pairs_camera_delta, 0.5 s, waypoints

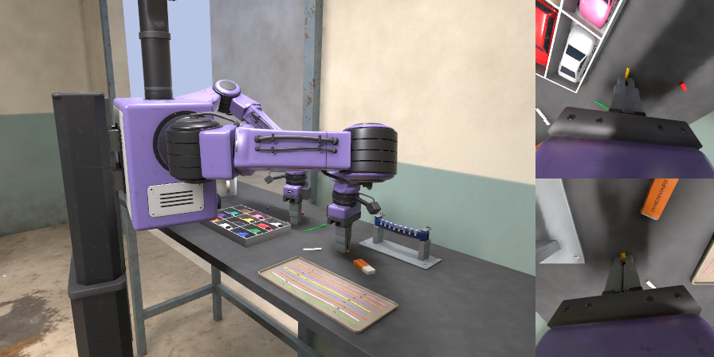R 201 182 1016, 0 97 24, -63 19 -75, 6. L 88 134 1210, 0 97 24, 43 -21 88, 3. Base. Camera 434, 0 -97 -24

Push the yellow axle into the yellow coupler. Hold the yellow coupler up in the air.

R: position x=-50 y=-70 z=+32 rotation rx=+22.7 ry=-17.3 rz=-12.9 grip=-6 | L: position x=+51 y=-48 z=-61 rotation rx=-23.2 ry=-14.2 rz=+1.9 grip=-3 | base forward=+0 left=+0 turn_left=+0.0
